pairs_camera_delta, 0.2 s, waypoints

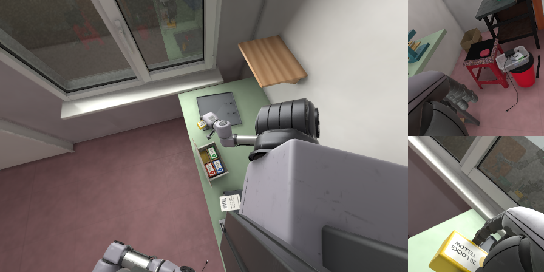R 12 -78 889, -11 19 98, -53 -84 10, 17, tips 23 32 125, 24 88 125, 5 40 64, -11 40 66, -27 37 59. L -319 656 661, -9 37 92, -78 -60 16, 96, tips 15 12 123, 26 -105 124, 5 -106 125, -16 -106 122, -40 -102 103. Base. Head -74 69. Camera 924, 0 -36 -93

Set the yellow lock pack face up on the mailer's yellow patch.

R: position x=+0 y=+35 z=-14 rotation rx=+0.5 ry=-5.3 rz=-15.1 grip=-15 thumb thumb_x=+1 thumb_y=+10 thumb_z=-3 index index_x=-1 index_y=-11 index_z=+0 middle middle_x=+0 middle_y=+0 middle_z=+0 ring ring_x=+0 ring_y=+0 ring_z=+0 little little_x=+0 little_y=+0 little_z=+0 | L: position x=+0 y=+0 z=+0 rotation rx=+0.0 ry=-0.1 rz=+0.0 | base forward=+0 left=+0 turn_left=+0.0
